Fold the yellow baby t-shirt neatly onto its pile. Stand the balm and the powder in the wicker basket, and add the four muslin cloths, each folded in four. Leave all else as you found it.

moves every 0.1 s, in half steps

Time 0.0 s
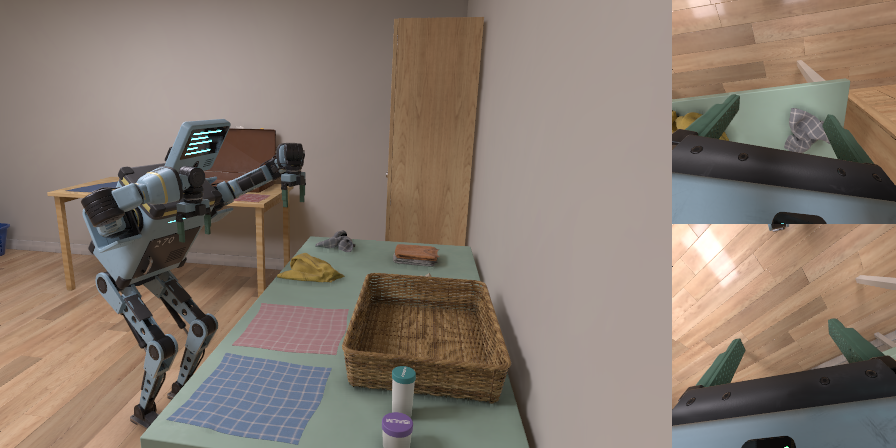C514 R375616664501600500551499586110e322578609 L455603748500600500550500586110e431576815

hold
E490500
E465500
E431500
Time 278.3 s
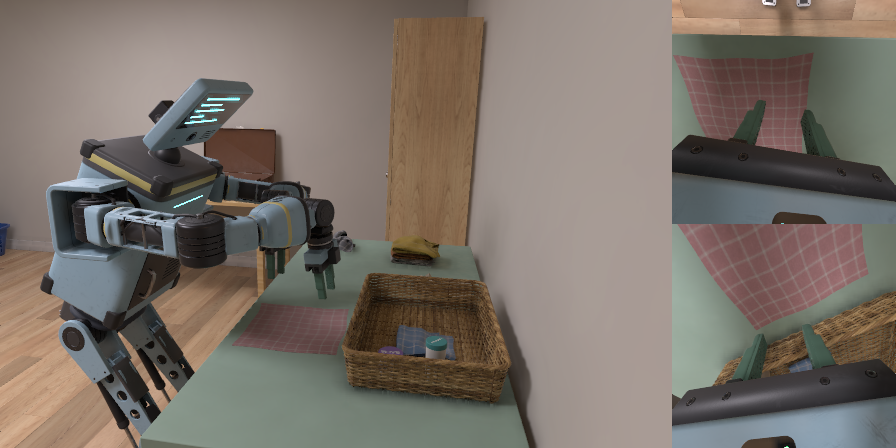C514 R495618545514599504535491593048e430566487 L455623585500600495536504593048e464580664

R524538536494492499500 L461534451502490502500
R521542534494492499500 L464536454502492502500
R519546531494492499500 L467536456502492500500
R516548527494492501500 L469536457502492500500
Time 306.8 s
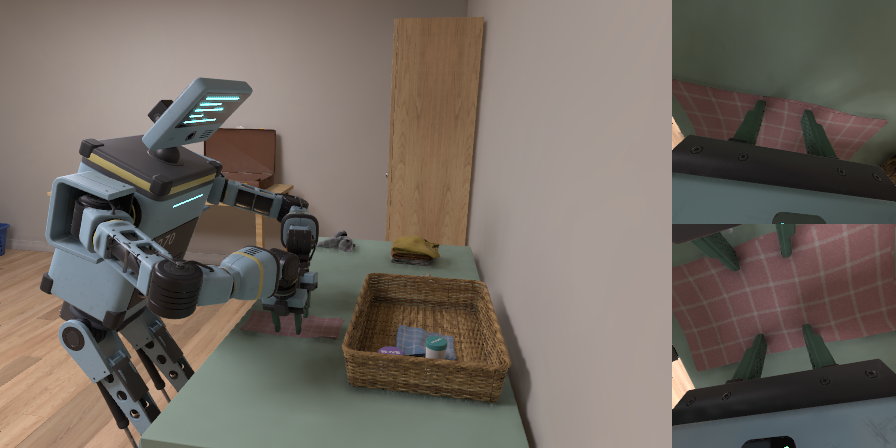C514 R468649552505597526598500479048e419588476 L472649576497599483598500479048e462591661

hold
L500506500
R498508500500500502503
R498506498500500502495 L500506500500500498494
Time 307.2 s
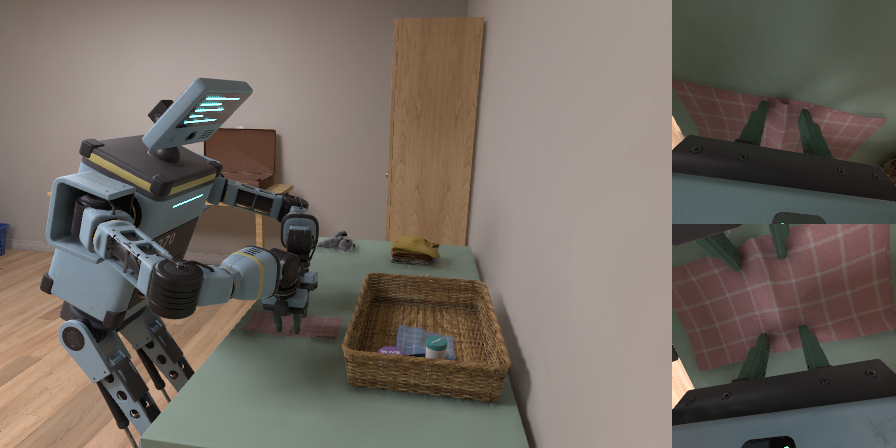C514 R468649552505596526598500479042e419588476 L472649576497599483598500479040e462591661

R500508498500500500490
R500508500500500500494 L502508500500500500500
R498508500498500502503
R498508500498500502494 L502506500500500500494
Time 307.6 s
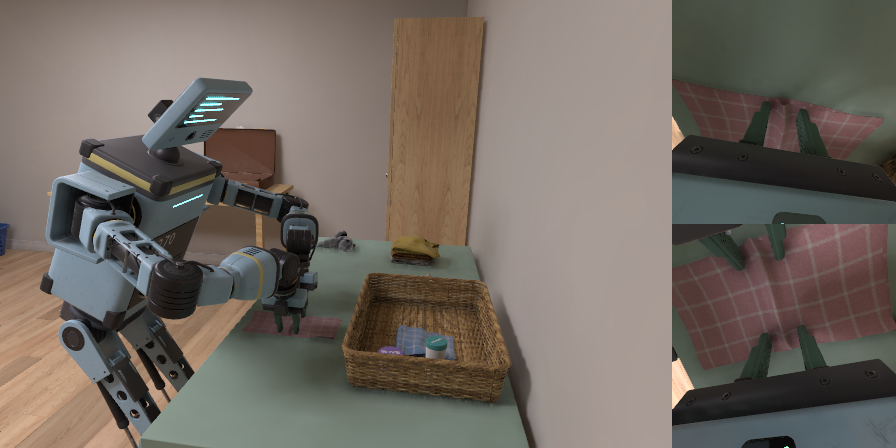C514 R468649552506597525598500479036e419588476 L472649576497599483598499479035e462591661

hold
hold
L500508500
R500508500500500502493 L500508500500500500493
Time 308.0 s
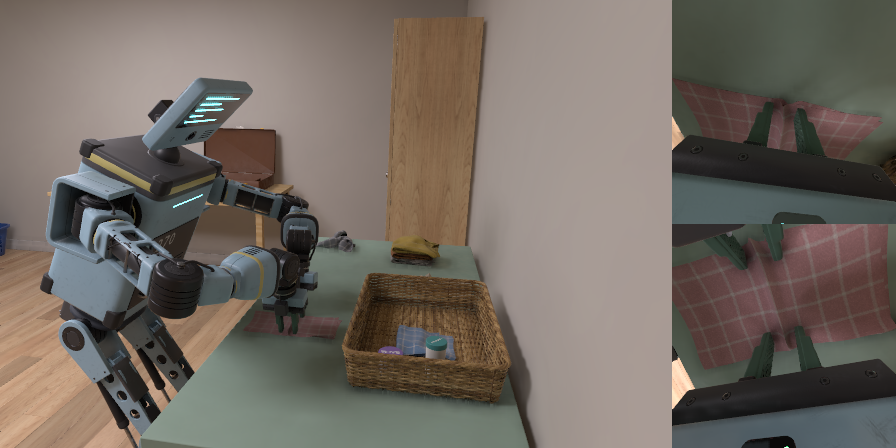C514 R468649552506597525598500479029e419588476 L472649576497598483598499479029e462591661

hold
hold
hold
R498508500500500502494 L500506502500500500494
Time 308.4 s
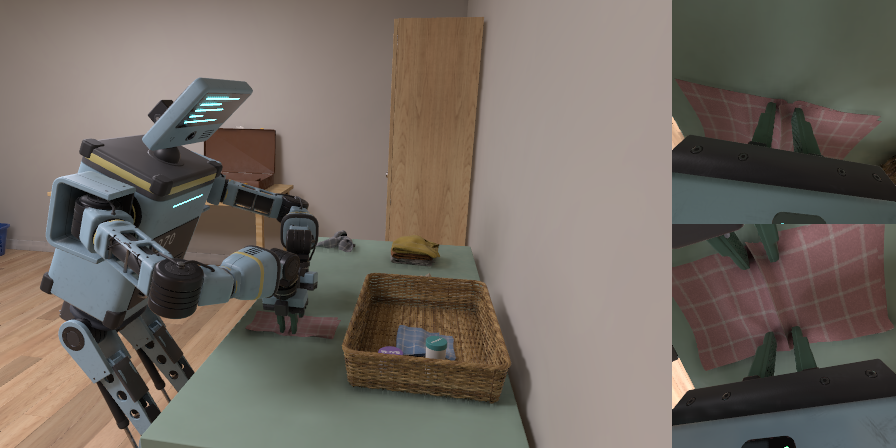C514 R468649552505597525598500479017e419588476 L472649576497598483598499479017e462591661

hold
L502508500
R498510500
R498510498500500500493 L500508500502500500494
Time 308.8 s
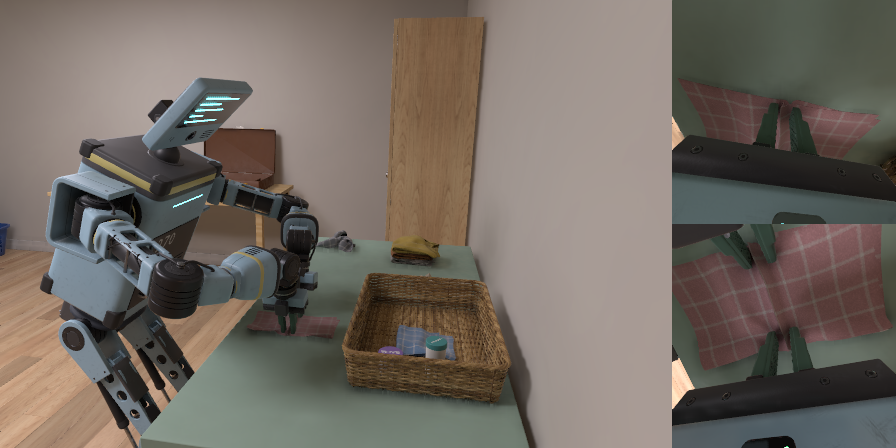C514 R469649552505597525598500479012e419588476 L472649576497598483598499479012e462591661

hold
hold
hold
R498508498500500502496 L500508502500500500496
hold
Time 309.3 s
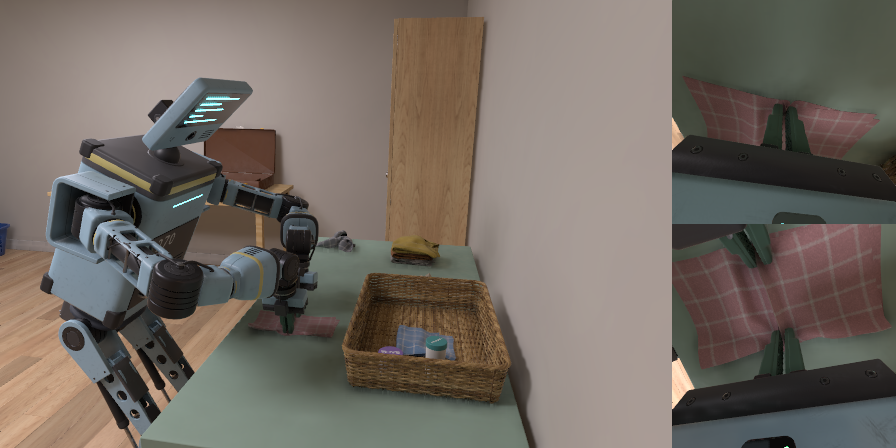C514 R468649552506596526598500479004e419588476 L472649576497599483598499479006e462591661

R500510500500500502504
hold
R498508498498500502495 L502508500500500500495
hold
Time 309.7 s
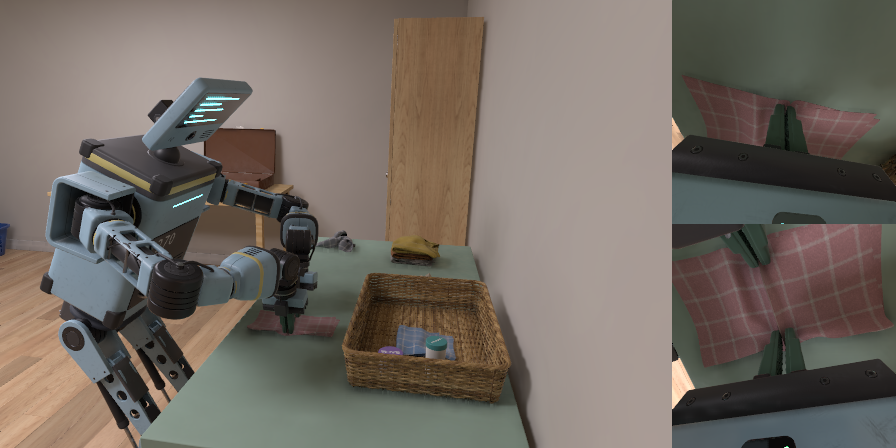C514 R468649552505596526598500480007e419588476 L472649576497599483598499479002e462591661

R500510500
L500508502
R500508498
hold
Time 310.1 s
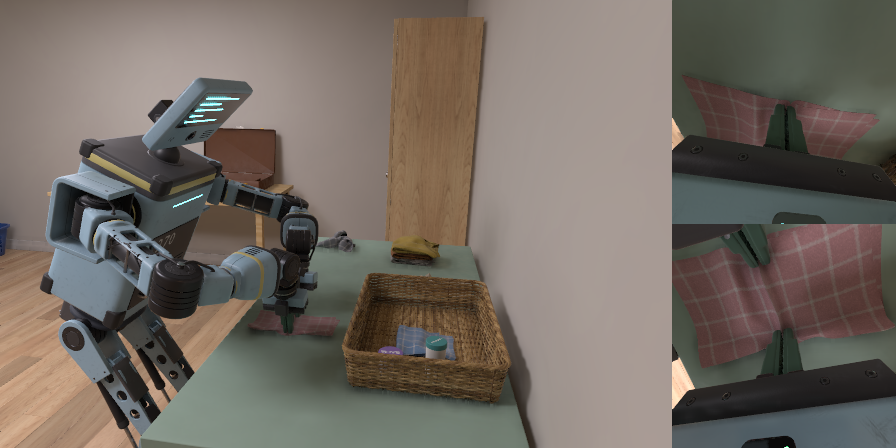C514 R468649552505597525598500480002e419588476 L472649576497598483598499479002e462591661

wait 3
R498510500
hold
hold
R498508498
L500506502
R500506498
L500504502
R500504498 L500502502
hold
R500502498 L500500502
hold
hold
